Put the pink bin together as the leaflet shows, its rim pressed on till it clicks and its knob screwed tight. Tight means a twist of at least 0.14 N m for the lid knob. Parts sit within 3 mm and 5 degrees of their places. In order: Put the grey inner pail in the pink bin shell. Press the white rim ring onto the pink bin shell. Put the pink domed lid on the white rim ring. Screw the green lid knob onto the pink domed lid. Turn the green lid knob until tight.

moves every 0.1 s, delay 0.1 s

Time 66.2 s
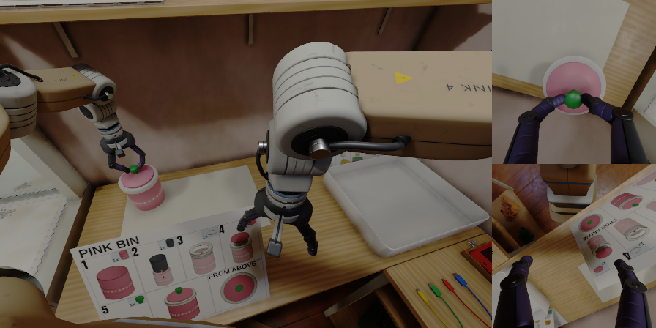C545 R515599292500600500405500532126t500426646i500574647e564519274 L400626368500600500408500461021t500518644i500481645e404538316

L502500497500555499500
L502500497500556500500e504502502
L502501497500556500500e504505503
L503501498500556500500e505505503
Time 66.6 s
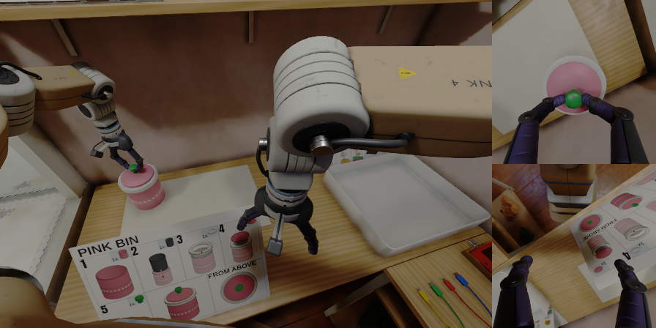C545 R515598292500600500405500532126t500426646i500574647e564518274 L400625368500600499409501542021t500518644i500481645e404537316

L503501497500555500500
L502501497500556499500e504504502
L502501497500556499500e503507503
L502501497500554500500
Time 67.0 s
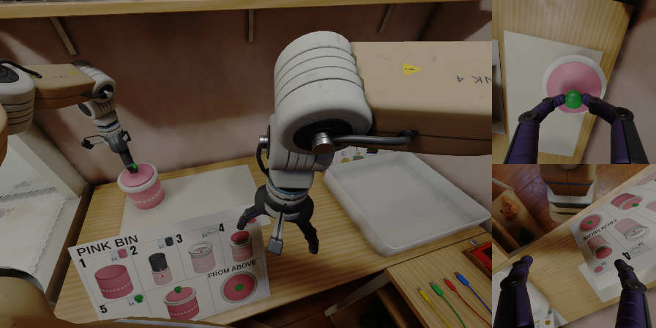C545 R515597292500600500405500532126t500426646i500574647e564518274 L400625368501600500469501595021t500518644i500481645e404537316

L502501496500555500500e503503501
L502501496500555499500e503506502
L501501496500555499500e503506502
L501501496500555500500e503503502
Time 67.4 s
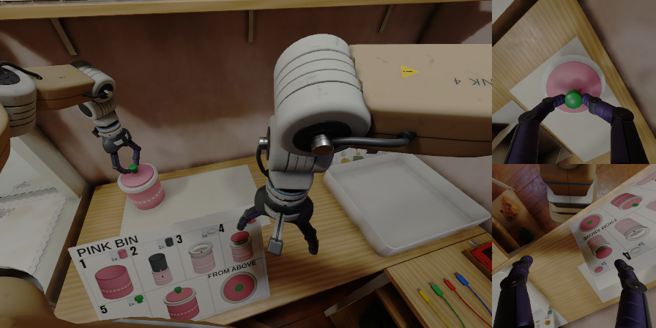C545 R515598292500600500405500532126t500426646i500574647e564518274 L400625368501600500549500587021t500518644i500481645e404538316

L502501496500556500500e503501502
L502501496500553500500e503502502
L501501496500546500500
L501501496500535500500
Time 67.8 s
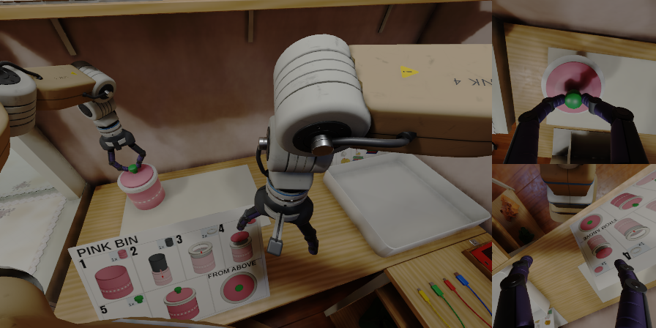C545 R515598291500600500405500532126t500426646i500574647e564518274 L400625368500600500597500526021t500518644i500481645e404537316

L501501496500520499500
L500501496500507499500
hold
hold
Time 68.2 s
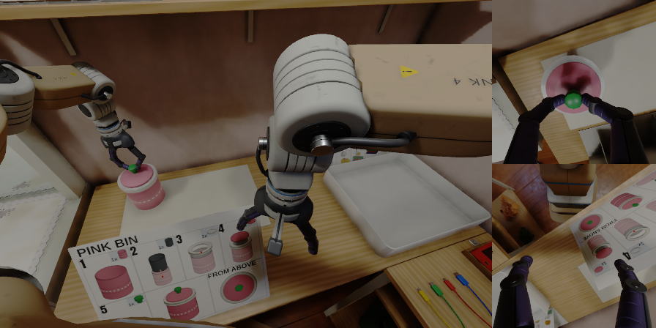C545 R515597291500600500405500532126t500426646i500574647e564518274 L400626368501600500600499500021t500518644i500481645e404536316

L501500496499498500500t500483493i500528488
L501498496499496500500t500501500i500501500
L501497496500492500500t500502500i500498500
L501497496500486500500t500503500i500496500
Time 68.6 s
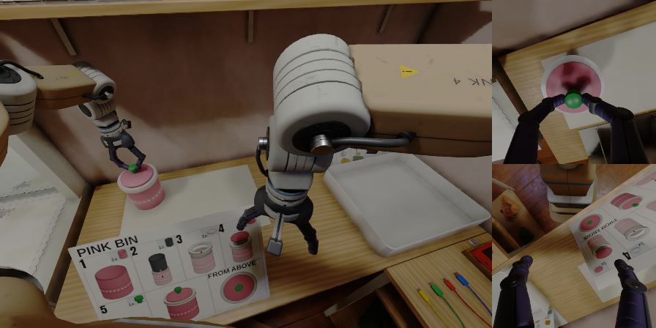C545 R515597291500600500405500532126t500426646i500574647e564518274 L400625368501600499600499504025t500520645i500479646e404536315

L501497496500476500500t500503500i500497500
L501497497500465501500
L501497498500454501500t500502500i500498500
L501498497500447500500t500503500i500498500
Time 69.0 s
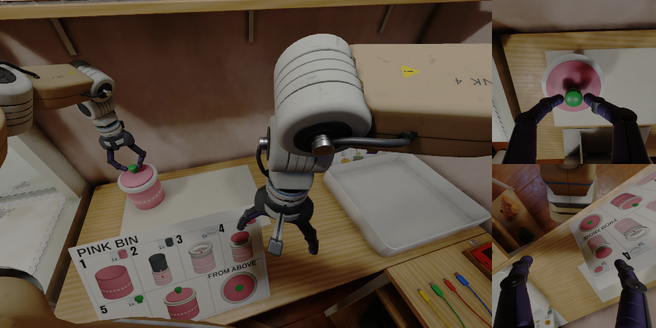C545 R515597291500600500405500532126t500426646i500574647e564518274 L400625368500600500590500544031t500523645i500476646e404538316

L501499497500444500500t500503501
L501499497499444500500i500498501
L502498497499445500500e508504504
L502498497500445501500t500501500
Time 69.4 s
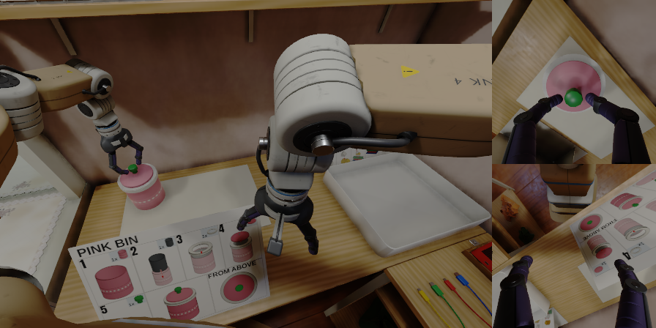C545 R515597291500600500405500532126t500426646i500574647e564518274 L400625368501600499528500596037t500527646i500474646e405540316

L501498496500444501500e502501501
L500498496500443500500e503501502
L501498497500445500500e504501502
L501499496499444501500
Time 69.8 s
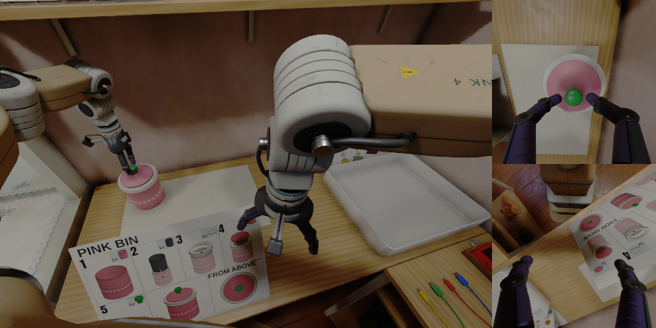C545 R515598291500600500405500532126t500426646i500574647e564519274 L400626368501600500448501586038t500527646i500473647e404541316

L501498497499443501500e506502503
L501498497500444500500
L501498496500444500500e503501501
L501497496500443500500e505501501
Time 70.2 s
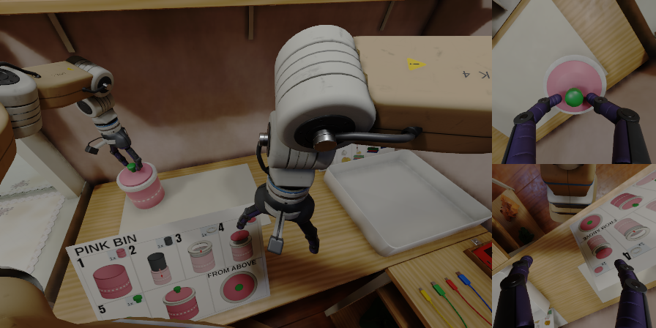C545 R515596291500600500405500532126t500426646i500574647e564517273 L400623368501600500402501520038t500527646i500473647e404538316

L502499497500443501500e505500503
L501499497500443500500
L501498497500445500500e504502502
L501498496500444500500
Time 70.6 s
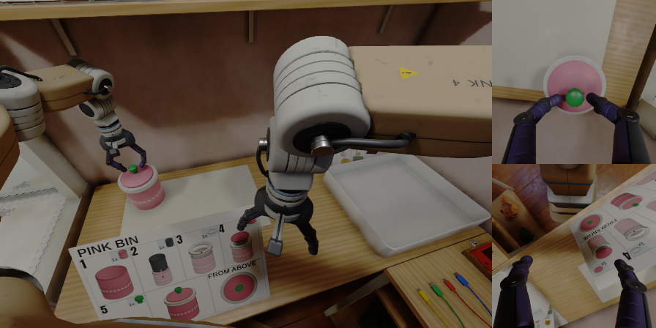C545 R515598291500600500405500532126t500426646i500574647e564518274 L400625368501600500420500439038t500527646i500473647e404540316

L502498497500444500500e504502502
L501498496500445500500
L501498497500444500500e504502502
L500499497499444500500e506499503
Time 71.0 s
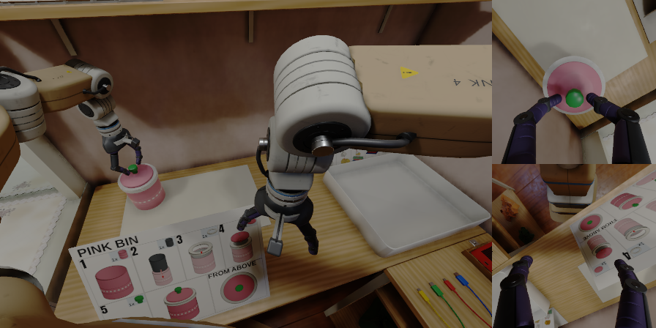C545 R515598291500600500405500532126t500426646i500574647e564518274 L400625368501600500491500400038t500527646i500473647e404541316

L501498497500444501500
L501497497500445501500
L501497497500454500500
L501499496500464500500
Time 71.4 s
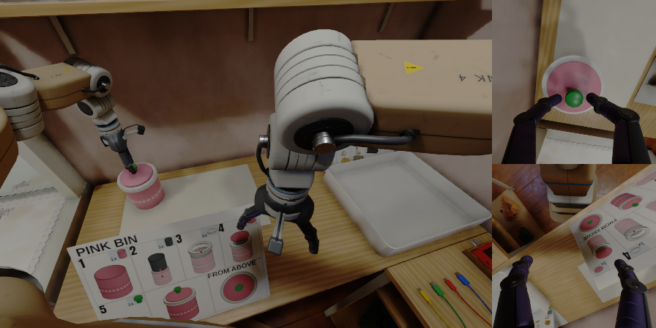C545 R515597291500600500405500532126t500426646i500574647e564518273 L400624368500600500566499425038t500527646i500473647e405541316

L501499497500479500500
hold
hold
hold
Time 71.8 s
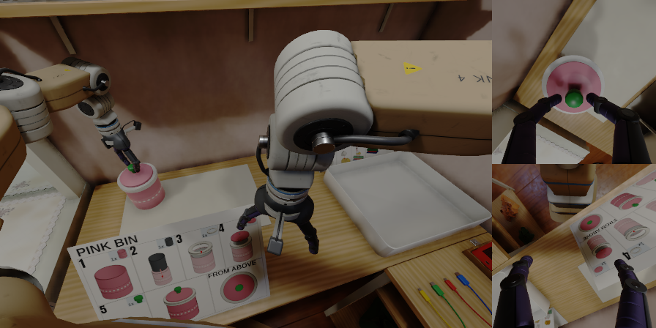C545 R515597291500600500405500532126t500426646i500574647e564518273 L400624368501600499583499444038t500527646i500473647e405542317

L501498496t500496501i500506500
L502498496500501500500
L502498496500502500500t500495500i500506500
L501498497500503500500t500494500i500506500
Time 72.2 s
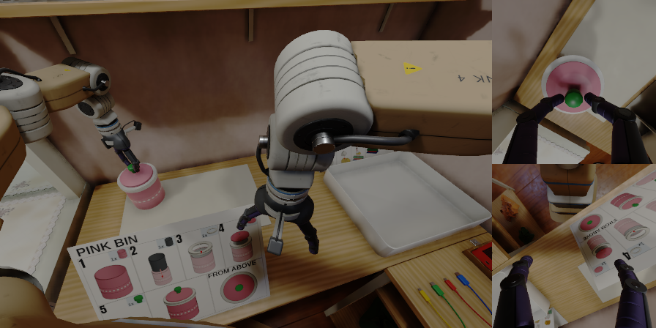C545 R515597291500600500405500532126t500426646i500574647e564518273 L400624368501600499582499443029t500523646i500478647e405541316

L501498497500505500500t500494500i500501500
L502498496501507500500t500499499i500502499
L502499496501511500500t500486494i500523491
L501500496500517500500t500473486i500542476
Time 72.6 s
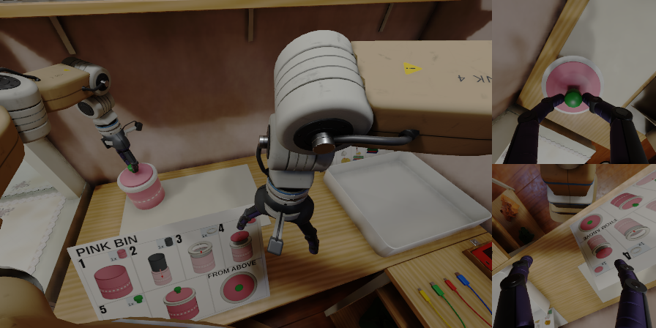C545 R515597291500600500405500532126t500426646i500574647e564518273 L400624368501600500575499434024t500520646i500480647e404541316

L501500497500526500500t500465479i500551464
L501501497500536500500i500549465e504496502
L501500496500545500500
L501500497500552500500
